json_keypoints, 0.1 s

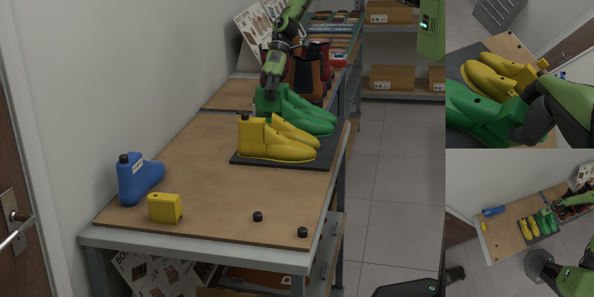R 450 -372 152, 17 -10 -98, 49 87 0, 39, tips 15 19 124, 23 73 125, 6 73 126, -11 43 56. Base. Camera 895 1314 746, -14 -90 -41, -98 19 -7
{"arm": {"points": [429.0, -359.8, 269.4, 435.5, -397.4, 151.9, 464.0, -346.2, 151.7], "thumb": [15.3, 19.0, 124.3], "index": [23.0, 72.6, 125.4], "middle": [5.9, 72.7, 125.5], "ring": [-10.7, 42.7, 55.8]}, "base": [0.0, 0.0, 0.000]}

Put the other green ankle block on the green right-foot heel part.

{"arm": {"points": [430.6, -361.1, 254.3, 441.1, -391.1, 136.5, 462.5, -352.6, 136.8], "thumb": [20.1, 65.2, 105.3], "index": [20.8, 47.6, 117.4], "middle": [5.0, 48.8, 116.0], "ring": [-10.7, 42.8, 55.7]}}
